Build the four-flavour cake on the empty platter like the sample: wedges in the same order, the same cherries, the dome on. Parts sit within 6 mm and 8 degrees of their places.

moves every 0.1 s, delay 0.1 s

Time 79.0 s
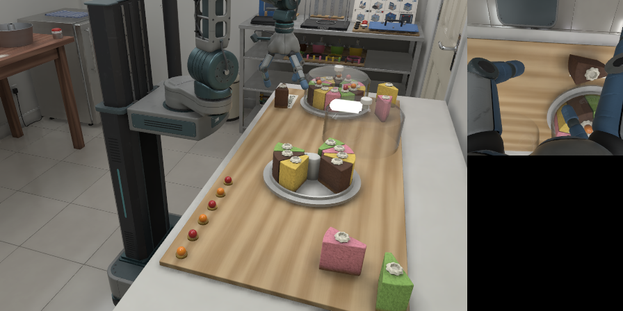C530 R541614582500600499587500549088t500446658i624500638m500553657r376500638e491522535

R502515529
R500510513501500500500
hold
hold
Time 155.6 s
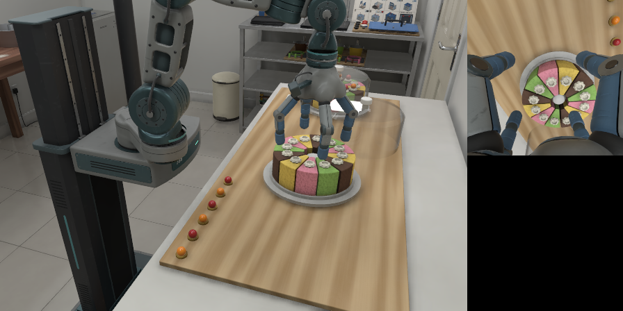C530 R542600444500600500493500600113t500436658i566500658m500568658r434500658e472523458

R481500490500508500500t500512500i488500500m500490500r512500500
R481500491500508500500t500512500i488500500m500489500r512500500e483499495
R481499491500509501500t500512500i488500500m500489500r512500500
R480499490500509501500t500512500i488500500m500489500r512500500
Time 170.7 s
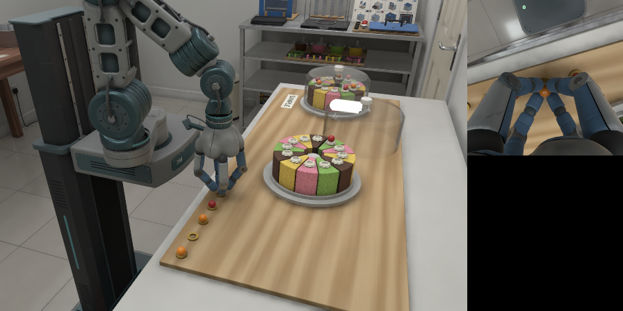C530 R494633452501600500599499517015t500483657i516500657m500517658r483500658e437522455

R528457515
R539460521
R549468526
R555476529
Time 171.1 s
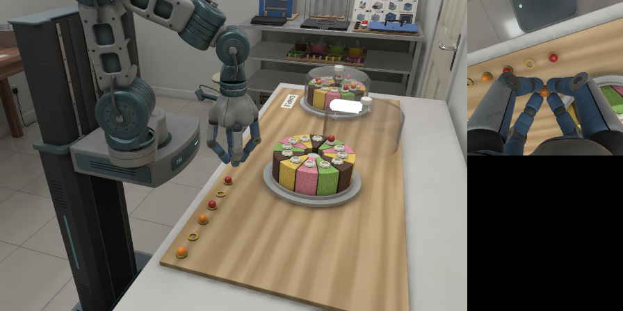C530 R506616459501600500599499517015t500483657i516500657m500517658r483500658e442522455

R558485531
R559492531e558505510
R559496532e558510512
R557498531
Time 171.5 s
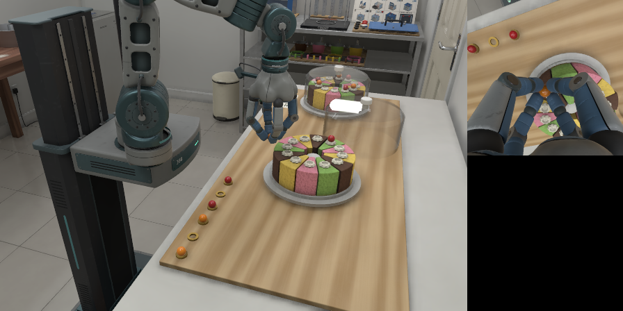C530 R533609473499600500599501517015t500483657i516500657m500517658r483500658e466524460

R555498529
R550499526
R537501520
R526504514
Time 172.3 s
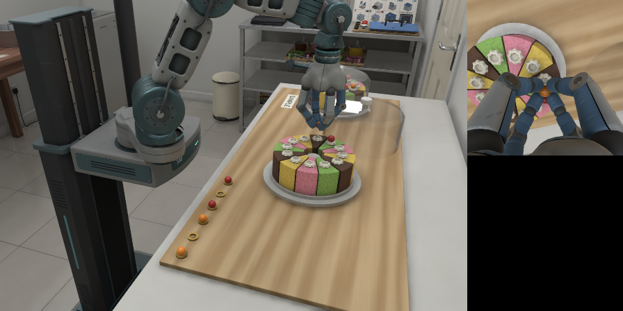C530 R556610486500600500599500517015t500483657i516500657m500517658r483500658e488529468

hold
R500507500
R500515500
R500518500
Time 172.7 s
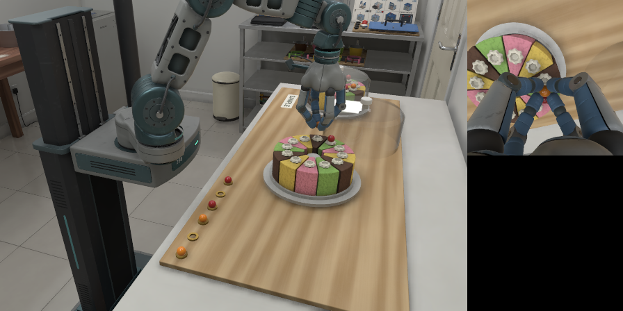C530 R556612486500600500599500517015t500483657i516500657m500517658r483500658e489530468

R499515500
R499508500
Rt500501500i498500500m500498499r502500499
Ri499500500m500499500r501500500
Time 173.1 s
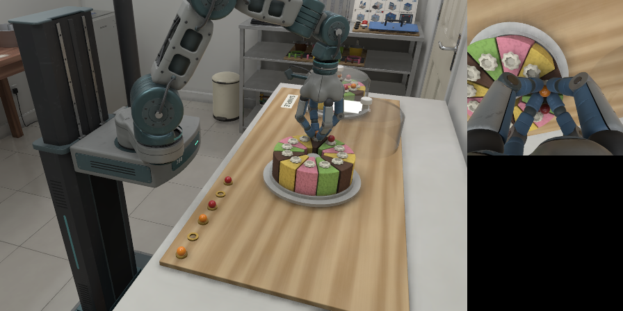C530 R556617486500600500599500517015t500483657i516500657m500517658r483500658e490530468

Rt500499500i501500500m500501500r499500500
Rt500497500i503500500m500503500r497500500
Rt500495500i505500500m500504500r496500500
hold
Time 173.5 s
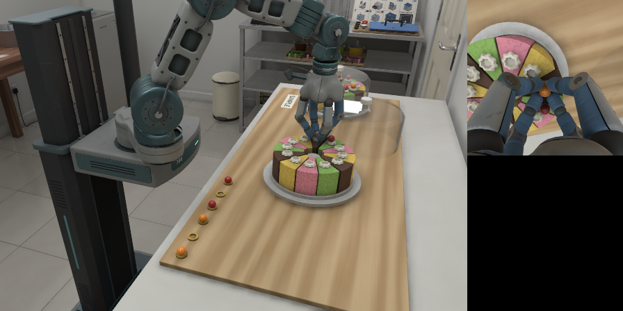C530 R556617486500600500599500517019t500481658i518500658m500519658r481500658e489530468

Rr498500500
hold
Rt500499500
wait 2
R496490498t500494500i504500500m500505500r495500500
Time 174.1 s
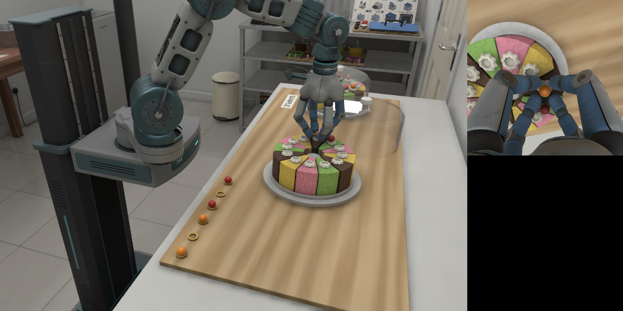C530 R556617486500600500599500517024t500478657i522500658m500522658r478500658e489530468

R491482496t500493500
R478481492t500496500i504500500
R464487487
R449492481t500501500
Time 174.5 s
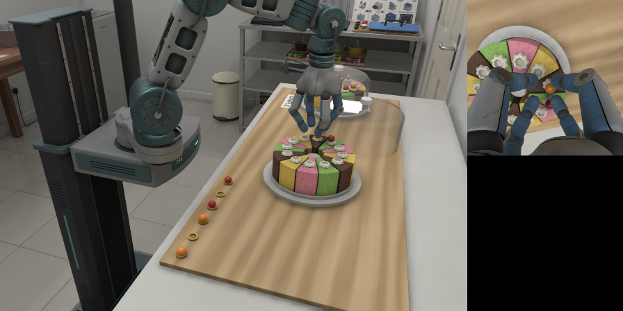C530 R548611483501600500599499517034t500473657i526500658m500526658r474500658e480526465

R439496478
R435499476
R434502476
R434507476
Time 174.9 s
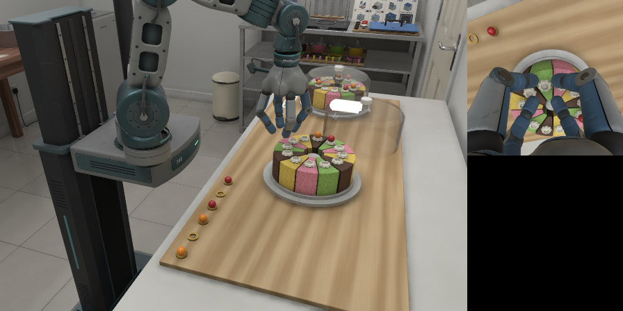C530 R525610474501600500599499517034t500473657i526500658m500526658r473500658e454522458

R437513478
R448523482
R462531486
R478532491
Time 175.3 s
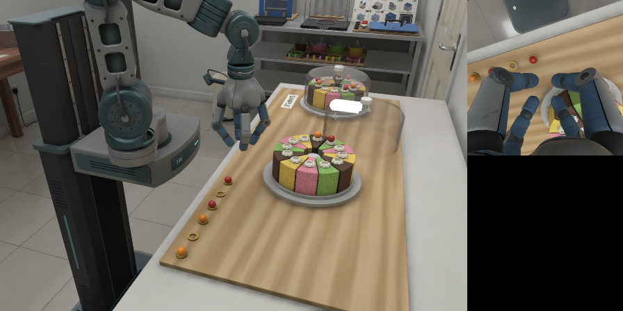C530 R500619465501600500599499517034t500473657i526500658m500526658r473500658e436522454

R489528496
R496517499
hold
hold
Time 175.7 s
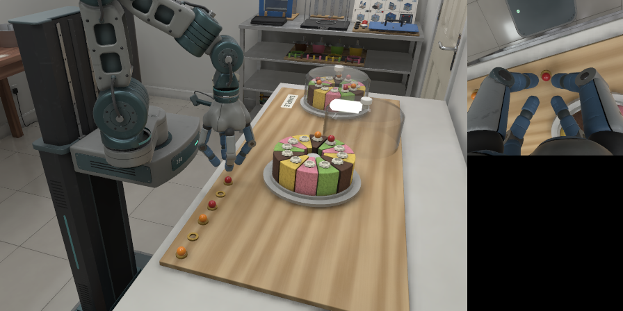C530 R497626464500600500599500517034t500473657i526500658m500526658r473500658e437522455

hold
hold
R501513501e510501506
R502526501e519503508
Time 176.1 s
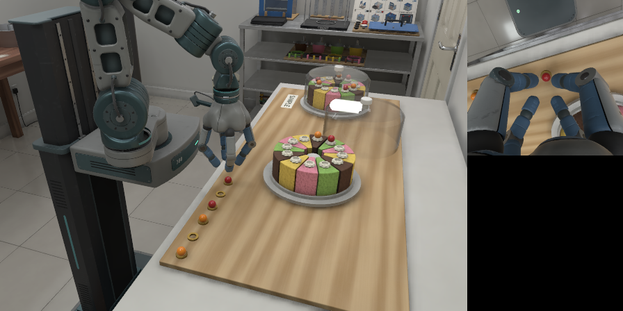C530 R498628464500600500599500517034t500473657i526500658m500526658r473500658e439522455

R500531501e522505507
R501527501500499500500e519505504
R500516501e511504503
R500506500
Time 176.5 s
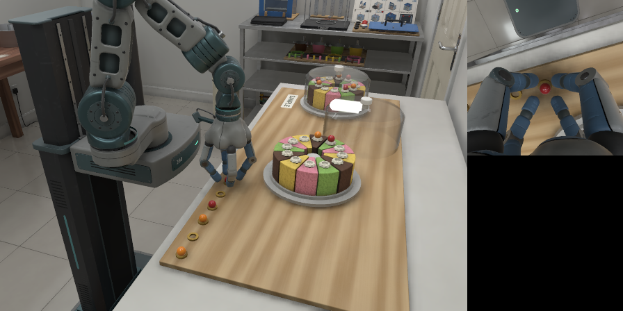C530 R498639464500600500598500517034t500473657i526500658m500526658r473500658e447523458

R500500500
Rt500505500i494500500m500494500r506500500
hold
Rt500505500i494500500m500494500r506500500
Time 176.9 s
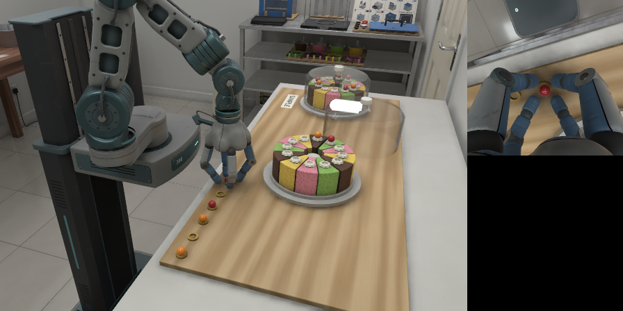C530 R498639464500600500598500517025t500478657i522500658m500522658r478500658e447524458

Rt500505500i494500500m500493500r506500500
Rt500505500i494500500m500494500r506500500
Rt500505500i494500500m500494500r506500500
Rt500505500i494500499m500493499r506500499
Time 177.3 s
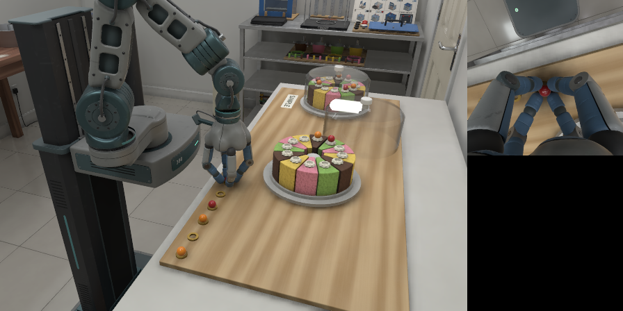C530 R498639464500600500598500517016t500482658i517500658m500517659r482500658e446524458

Rt500502499i496500498m500495498r504500498
Ri496500497m500495497r504500497
hold
hold
Rm500496498
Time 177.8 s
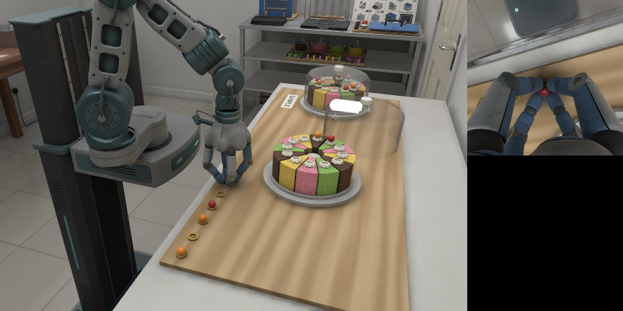C530 R498639464500600500598500517015t500482657i517500658m500516658r483500658e447524458

hold
hold
R501489500
R502476500500499500500
R506461501500497500500
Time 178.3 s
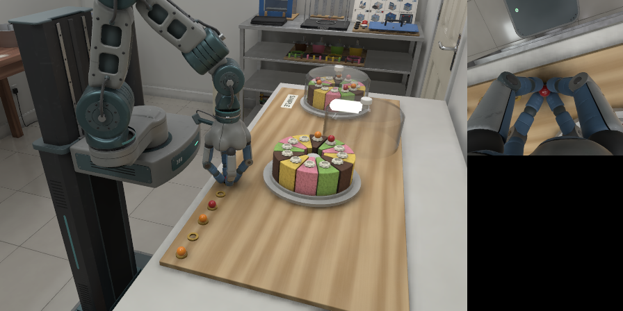C530 R498636464500600500598500518015t500482657i517500658m500516658r483500658e443523457

R512453503500494500500
R524451506500492500500
R535455509500491501500
R545468512500490501500
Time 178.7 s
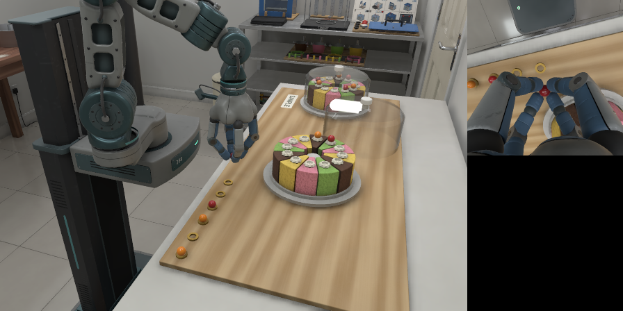C530 R507615467500600500596500528015t500482657i517500658m500516658r483500658e441522456

R550481513500490500500
R552490513500491500500
R550494513500493500500
R541500511499495500500
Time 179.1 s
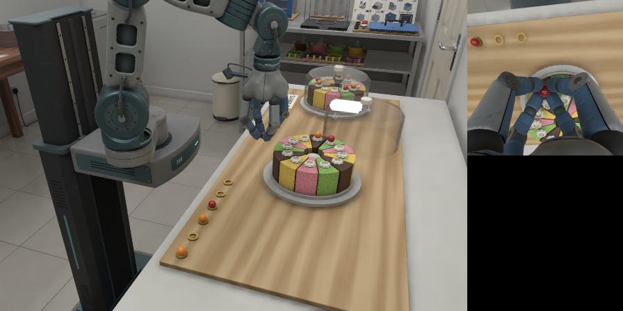C530 R527609472499600500592501540015t500482657i517500658m500516658r483500658e460524459

R529503508
R515503504500499499500
hold
hold
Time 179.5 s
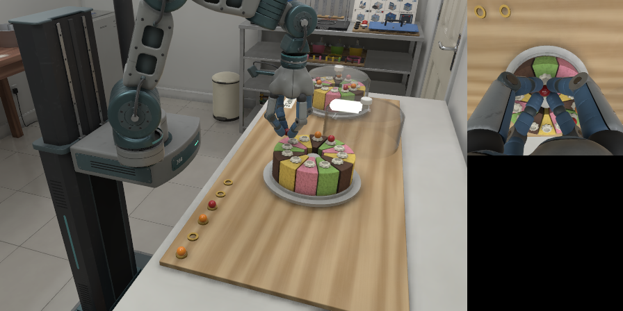C530 R535610474499600500591501542015t500482657i517500658m500516658r483500658e468525460

hold
hold
R500508500
R500515500
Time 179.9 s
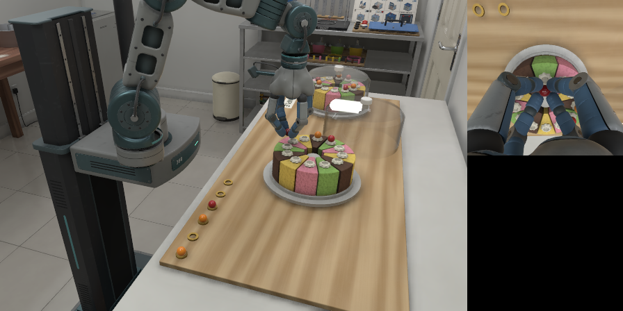C530 R535610474500600500591500542015t500482657i517500658m500516658r483500658e468525460

R500518500
R500515500
R500508500
Ri498500499m500497498r503500499
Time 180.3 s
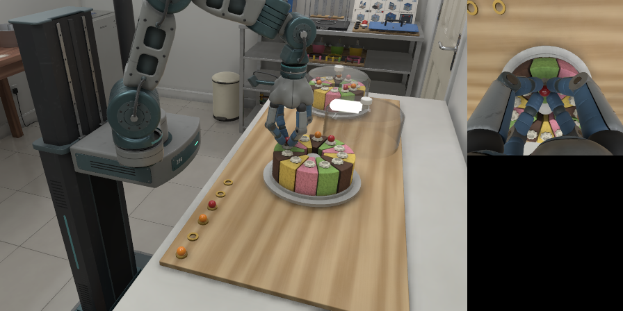C530 R535617474500600500591500542015t500482657i517500658m500516658r483500658e470526461

Rt500501500i499500500m500499500r501500500
Rt500499500i501500500m500501500r499500500
Rt500496500i503500500m500503500r497500500
Rt500495500i504500500m500504500r496500500
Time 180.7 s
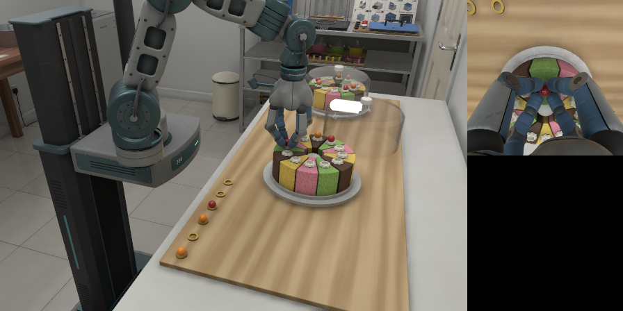C530 R535617474500600500591500542016t500482658i518500658m500517658r482500658e470526461

hold
Rt500499500i503500500m500504500
hold
hold
hold
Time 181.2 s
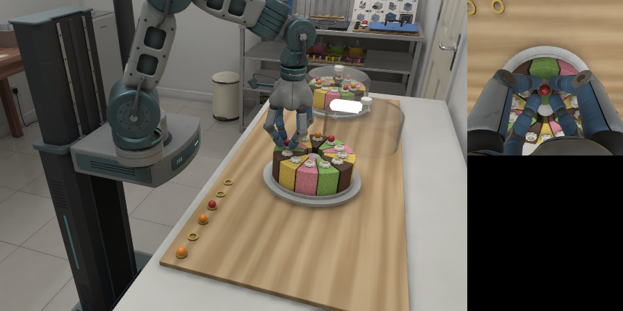C530 R535617474500600500591500542025t500478658i522500658m500522658r478500658e470526461

R497491498t500496500i505500500m500504500r495500500
R493481494
R483476483t500496500
R473478473
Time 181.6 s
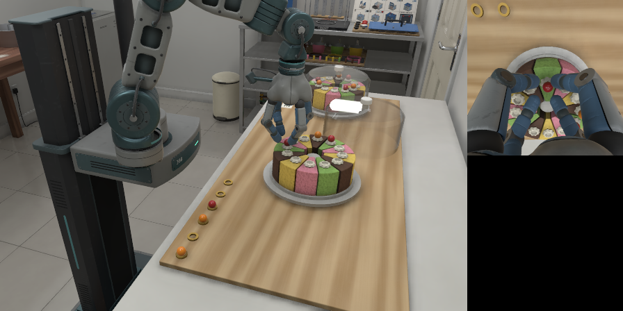C530 R531610470500600500591500542033t500474658i526500658m500526658r474500658e464524459

R462484463
R455490458
R452495455
R452498454
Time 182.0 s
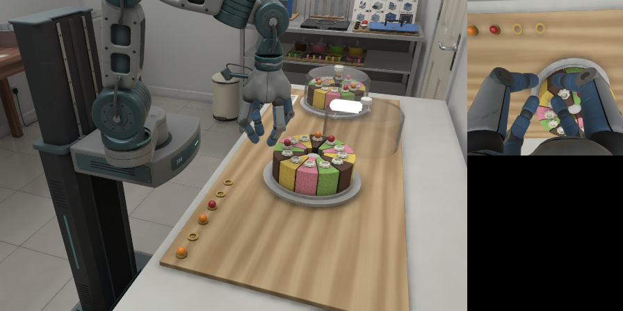C530 R512606452500600500591500542034t500474658i527500658m500526658r473500658e445522455

R452502453
R452506454
R454513456
R459521460
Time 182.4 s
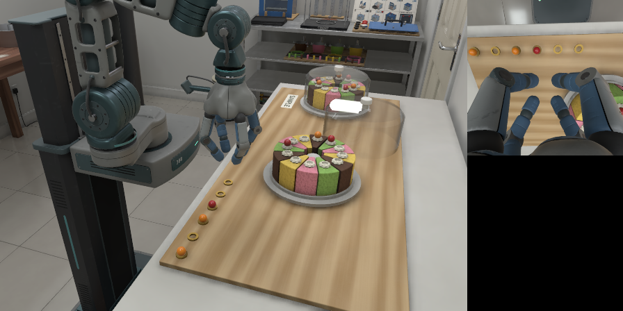C530 R493610433500600501591499542034t500474658i527500658m500526658r473500658e430522456

R468531469
R477537478
R487535488
R494528495
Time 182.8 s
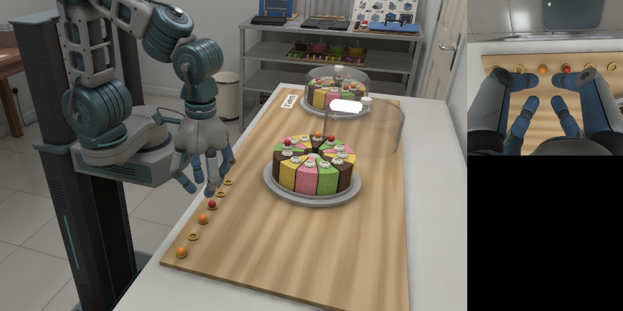C530 R485624425500600501591500542034t500474658i527500658m500526658r473500658e430522455

R499516499
hold
R500500500
hold
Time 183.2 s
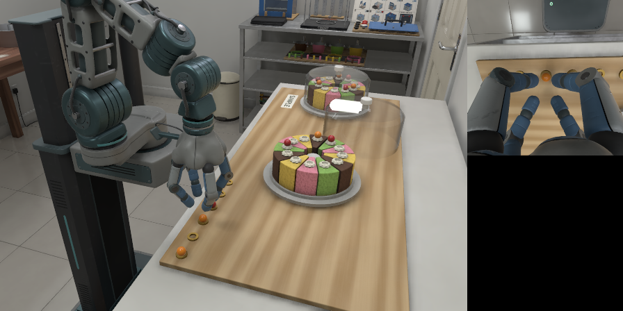C530 R484626425500600500591500542034t500474658i527500658m500526658r473500658e432522454

hold
R500513501
R500526502e511505492
R500531501
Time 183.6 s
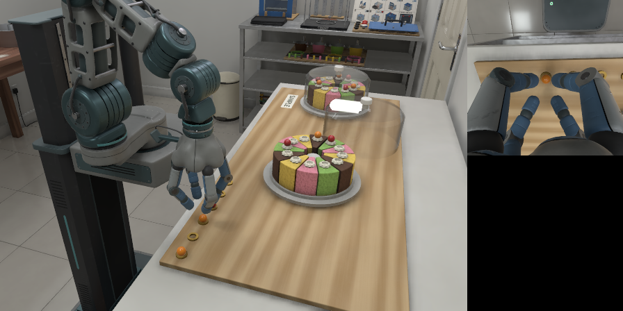C530 R484633425499600500591501542034t500474658i527500658m500526658r473500658e434523452

R499526501
R501516500
R501506500
hold
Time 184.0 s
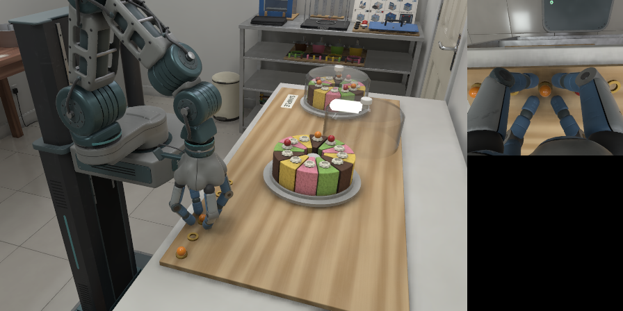C530 R484639425500600500591500542034t500474658i527500658m500526658r473500658e438524450

Rt500505500i494500500m500493500r506500500
hold
Rt500505500i494500500r507500500
Rt500505500i494500500m500493499r507500499
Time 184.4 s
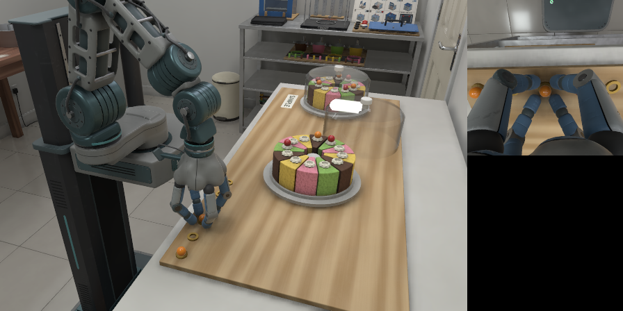C530 R484639425500600500591500542023t500478658i522500658m500520658r479500658e438524450

Rt500505500i494500500m500493499r507500499
Rt500505500i494500500r506500500
Rt500505500i494500500m500499500r501500500
Rt500502499i496500498m500495498r504500498
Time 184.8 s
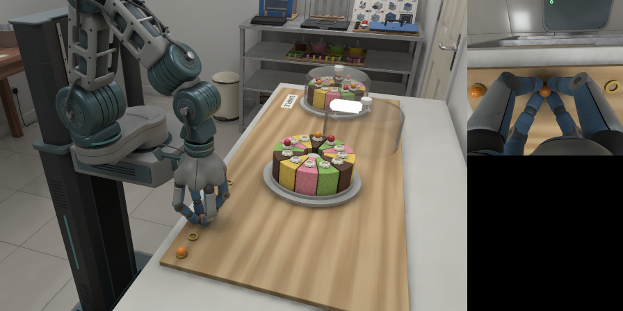C530 R484639425500600500591500542015t500483658i517500659m500517659r483500659e438524450

Rm500495497
hold
Rm500496498
hold
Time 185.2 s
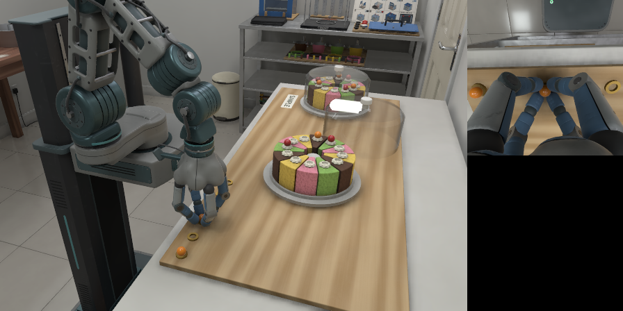C530 R484639425500600500591500542015t500482658i517500658m500516658r483500658e438524450

hold
R501488501
R502474502
R508460507500498500500
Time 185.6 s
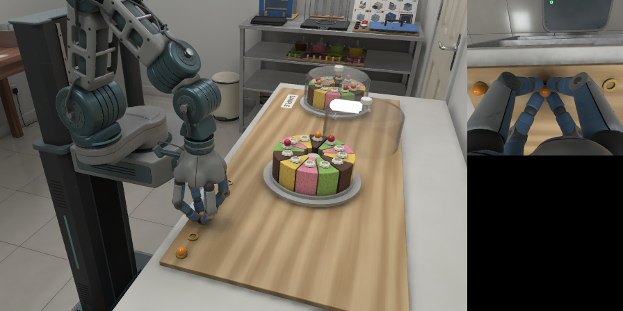C530 R485632426500600500591500542015t500482658i517500658m500517658r483500658e435523452

R516454512500496500500
R529454522500494500500
R539459531500493500500
R549469538500491500500
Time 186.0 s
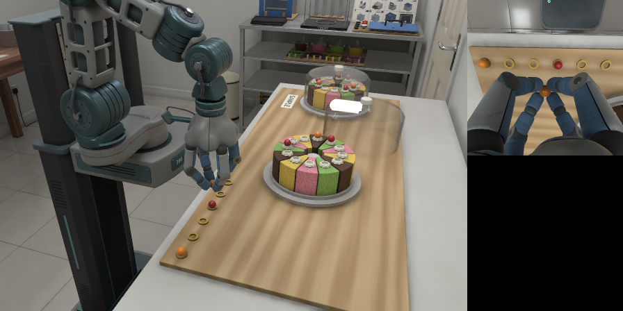C530 R495616434500600499587500548015t500482658i517500658m500517658r483500658e432522455

R554479542501491501500
R556489544501491501500
R556495544500491500500
R553497542500493499500
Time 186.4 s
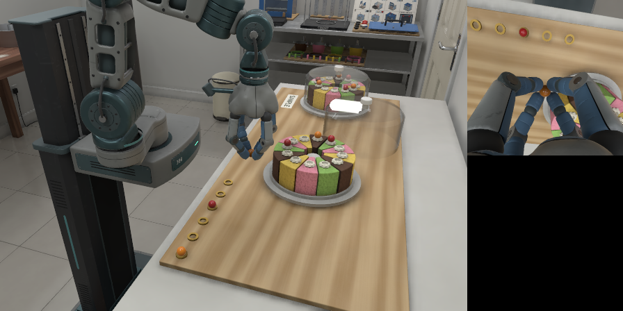C530 R517610451499600499581501559015t500482658i517500658m500517658r483500658e449523455

R548497538500494499500
R537501530
R526504521501498500500
R513503511
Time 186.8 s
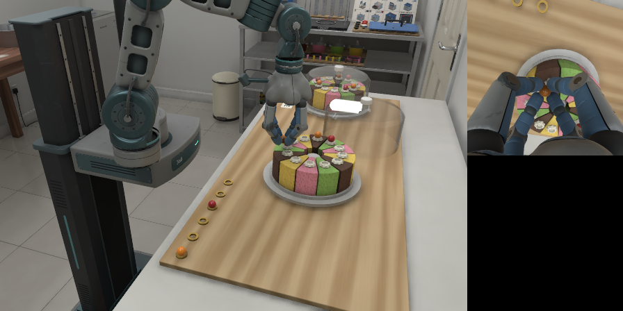C530 R533610465499600499577501564015t500482658i517500658m500517658r483500658e465524458

R504501503
R500500500500500499500
hold
hold
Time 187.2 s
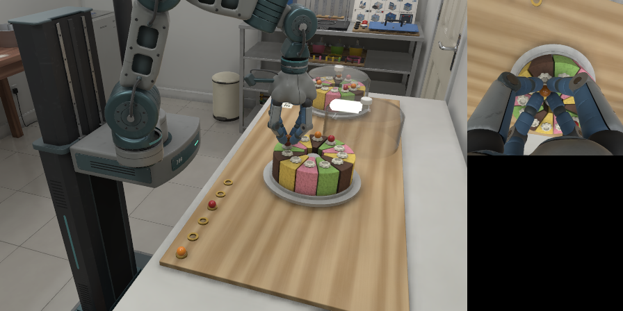C530 R534610466500600500577500564015t500482658i517500658m500517658r483500658e466525458

R500508499
R499515499
R499518499e502504499
R499514500e502505500
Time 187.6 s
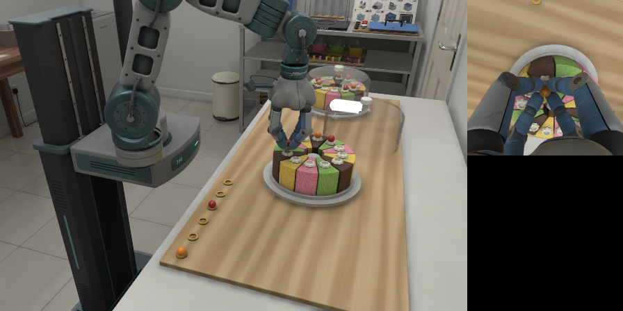C530 R534616465500600500577500564015t500482658i517500658m500517658r483500658e467526458

R499508500
Ri497500499m500497499r503500499
Rt500501500i499500500m500499500r501500500
R500500500t500499500i501500500m500501500r499500500
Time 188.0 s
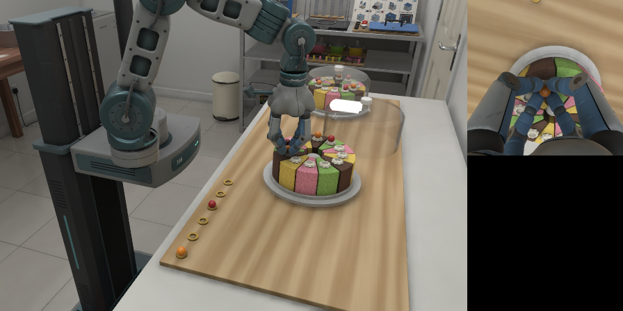C530 R534617465500600500577500564015t500482658i517500658m500517658r483500658e467526458

Rt500496500i503500500m500503500r497500500
Rt500495500i505500500m500505500r495500500
hold
Rt500499500
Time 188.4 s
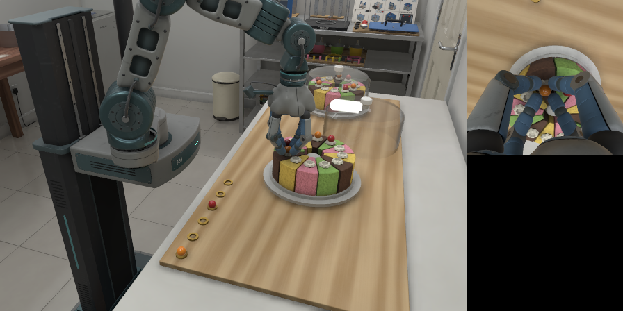C530 R534617465500600500577500564025t500477658i522500658m500522658r478500658e467526458

Ri501500499m500501499r499500499
hold
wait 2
R497491498t500495500i504500500m500505500r495500500
R493482496
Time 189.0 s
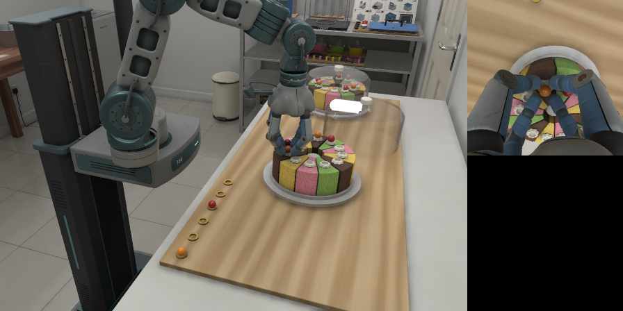C530 R534616465500600500577500564026t500477658i523500657m500523657r477500657e467526458

R484481491t500496500
R474487485
R462493477
R452496471
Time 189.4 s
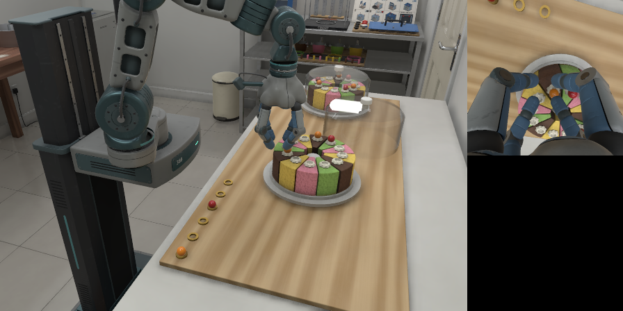C530 R524610459500600500577500564034t500473658i526500657m500527657r473500657e455524456

R446499468
R445502468
R447508469
R451515471
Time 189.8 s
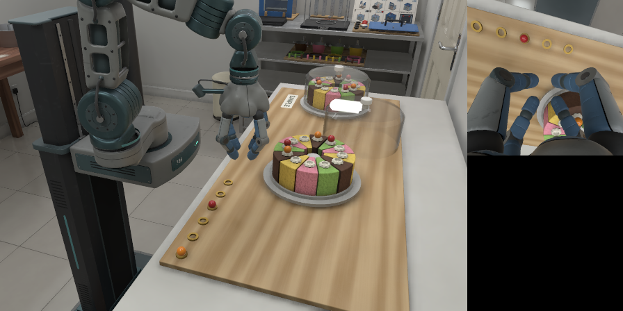C530 R499612444501600500577500564034t500473658i526500657m500527657r473500657e434522455

R462524477
R473531484
R486531491
R493526496
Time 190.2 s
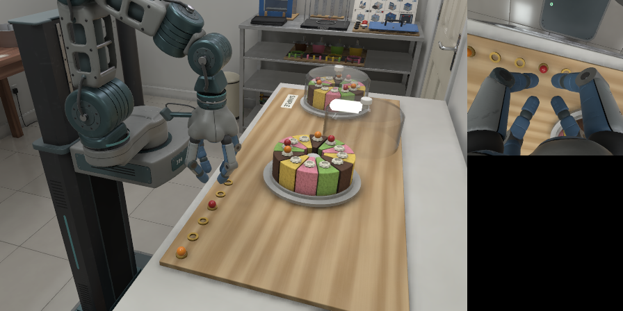C530 R489623438500600500577500564034t500473658i526500657m500527657r473500657e429522456

R498515499
hold
hold
hold
R500500500
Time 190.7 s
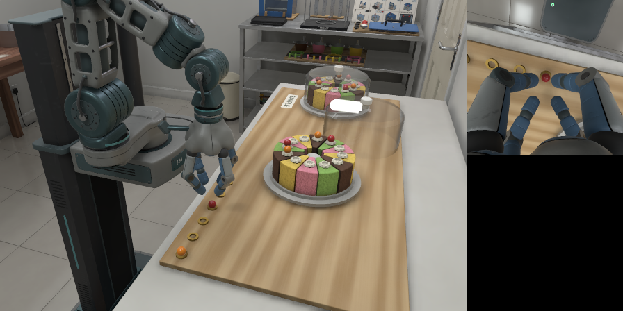C530 R489626438500600500577500564034t500473658i526500657m500527657r473500657e431522456

R500502500
R500513500
R501525501
R501530501
R501527501
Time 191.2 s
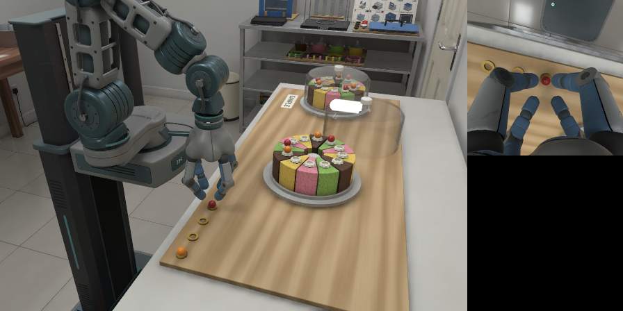C530 R489635438500600500577500564034t500473658i526500657m500527657r473500657e437523454

R499516500
R500505500
hold
Rt500506500i495500500m500495500r505500500
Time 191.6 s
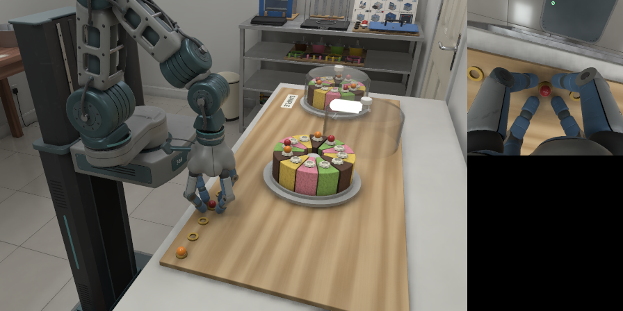C530 R489639438500600500577500564034t500473658i526500657m500527657r473500657e440523453

R500500500
Rt500506500i495500500m500495500
Rt500506500i495500500m500495500r505500500
Rt500506500i495500500m500495500r505500500
